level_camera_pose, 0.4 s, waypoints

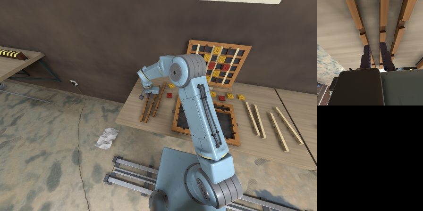R -74 593 517, 0 100 1, 99 0 -16, 21. Base. Camera 657, 0 81 59, 100 0 0
R481648379500600501599500484021 B500500500

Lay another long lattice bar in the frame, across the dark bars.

R475656380500600501599500484021
